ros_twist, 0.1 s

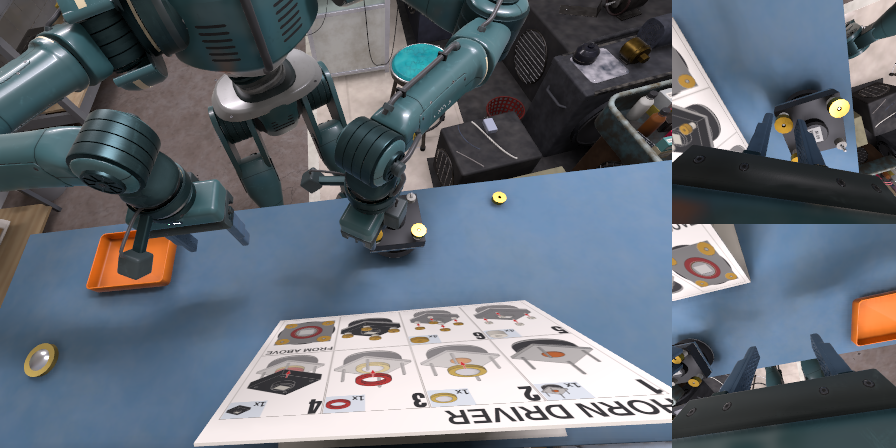R 428 -190 164, -1 0 -100, -34 -94 1, 72. L 497 38 92, 1 0 -100, -61 80 0, 31. Base. Camera 705 -56 587, -45 8 -89, 41 90 -13

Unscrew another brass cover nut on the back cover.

right_twist: {linear: {x: 0.000, y: 0.000, z: 0.000}, angular: {x: 0.00, y: 0.00, z: 0.00}}
right_gripper: {position: 0.072}
left_twist: {linear: {x: -0.001, y: -0.003, z: -0.001}, angular: {x: 0.04, y: 0.02, z: -2.20}}
left_gripper: {position: 0.031}
cmd_vel: {linear: {x: 0.000, y: 0.000}, angular: {z: 0.00}}
